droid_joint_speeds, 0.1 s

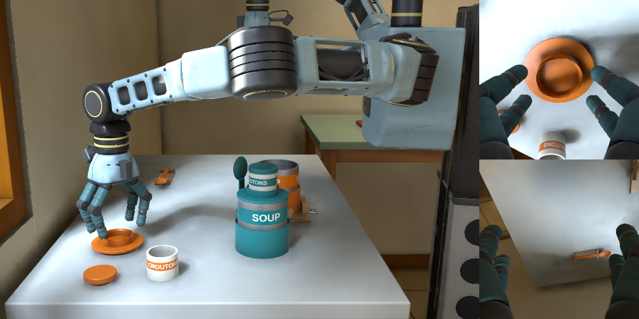R joints -22 135 46 110 134 -89 -44, 397 -210 297, 0 0 -100, 0 100 0, 112, tips 19 -66 131, 19 66 131, -19 66 131, -19 -66 131. L joints 100 46 -115 73 -78 75 -98, 561 321 47, 0 0 -100, -54 -84 0, 62, tips 18 39 131, 19 -39 131, -19 -39 131, -19 39 131. Torso joints 672. Base. Camera 163 1139 396, 20 -95 -25, -98 -20 0

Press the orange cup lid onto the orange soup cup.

[0.00, 0.00, 0.00, 0.00, 0.00, 0.00, 0.00, 0.00, 0.000, 0.000, 0.000, 0.000, 0.000, 0.000, 0.000, 0.000, 0.000, 0.000, 0.000, 0.000, -0.06, -0.01, 0.00, 0.00, -0.02, -0.06, 0.01, 0.44, 0.000, 0.000, 0.000, 0.000, 0.000, 0.000, 0.000, 0.000, 0.000, 0.000, 0.000, 0.000, 0.000, 0.000, 0.000, 0.00]
